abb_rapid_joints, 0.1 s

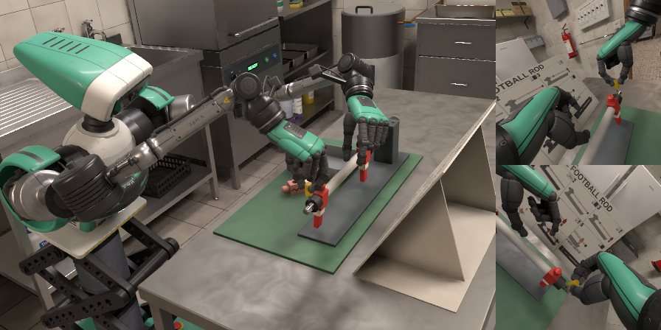R joints 128 19 -82 68 76 -84 45, 676 -38 162, 0 0 -100, 100 8 0, 6, tips 16 35 124, 24 57 125, 6 56 125, -10 43 56, -22 42 51. L joints 112 23 -59 40 110 -75 -25, 725 101 156, -6 -44 -90, -66 69 -29, 29, tips 15 -16 124, 15 -77 125, 7 -43 74, -10 -40 66, -21 -39 60. Torso joints 117. Base. Camera 1002 -807 647, -45 76 -46, 88 46 -10
T_ROB_R: MoveAbsJ [127.8,18.9,-82.0,67.9,76.3,-84.0,44.7], vmax, fine, tool0;
T_ROB_R: g_MoveTo 6.1;
T_ROB_R: Set_thumb [15.9,35.4,124.3];
T_ROB_R: Set_index [24.4,56.9,124.7];
T_ROB_R: Set_middle [5.9,56.1,125.3];
T_ROB_R: Set_ring [-10.1,43.2,55.7];
T_ROB_R: Set_little [-21.8,41.8,51.1];
T_ROB_L: MoveAbsJ [112.5,22.8,-59.2,39.9,109.7,-75.0,-25.0], vmax, fine, tool0;
T_ROB_L: g_MoveTo 29.3;
T_ROB_L: Set_thumb [15.4,-15.8,124.0];
T_ROB_L: Set_index [15.2,-77.1,125.3];
T_ROB_L: Set_middle [6.6,-43.0,74.1];
T_ROB_L: Set_ring [-9.9,-40.1,65.6];
T_ROB_L: Set_little [-21.1,-38.9,59.8];
Set_torso [116.8];
Set_base [0.0,0.0,0.0];

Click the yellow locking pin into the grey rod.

T_ROB_R: MoveAbsJ [127.6,19.0,-82.0,67.8,76.3,-83.7,44.7], vmax, fine, tool0;
T_ROB_R: g_MoveTo 0.0;
T_ROB_R: Set_thumb [16.0,46.9,120.3];
T_ROB_R: Set_index [22.9,51.0,122.6];
T_ROB_R: Set_middle [5.7,50.1,122.3];
T_ROB_R: Set_ring [-10.2,43.5,55.5];
T_ROB_R: Set_little [-21.4,41.7,51.1];
T_ROB_L: MoveAbsJ [112.5,22.6,-59.3,39.6,109.5,-74.9,-25.0], vmax, fine, tool0;
T_ROB_L: Set_thumb [15.4,-15.2,124.0];
T_ROB_L: Set_index [15.3,-77.1,125.3];
T_ROB_L: Set_middle [6.6,-43.3,73.7];
T_ROB_L: Set_ring [-10.0,-40.1,65.3];
T_ROB_L: Set_little [-20.9,-38.8,59.8];
Set_base [0.1,0.0,0.0];
